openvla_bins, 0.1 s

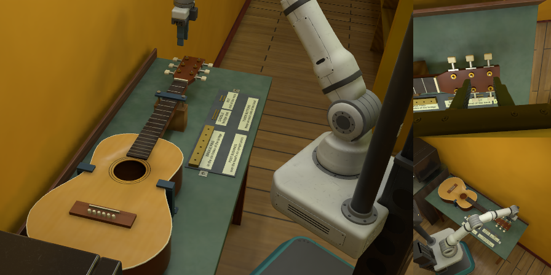R -80 -331 1653, -5 79 61, 25 -58 77, 39. Base. Camera 940, 5 -79 -61

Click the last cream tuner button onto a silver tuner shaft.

137 125 115 128 128 128 184 128 128 128
